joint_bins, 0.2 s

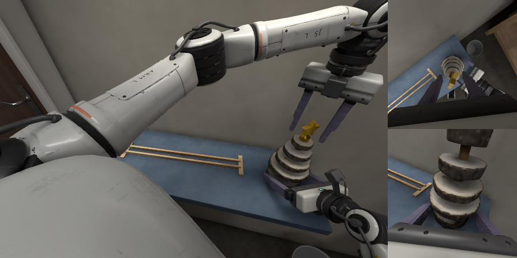R joints 34 5 -41 79 -133 48 -26, 584 118 21, 44 73 -53, 86 -52 0, 109. L joints 100 14 -85 55 -86 102 50, 584 118 221, 0 0 -100, 15 -99 0, 62. Torso joints 387. Base. Head 49 40. Camera 126 64 515, 51 58 -64, 75 -66 0

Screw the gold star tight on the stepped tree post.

128 128 128 128 128 128 128 198 129 128 127 128 129 128 211 123 128 128 128 128 128 128
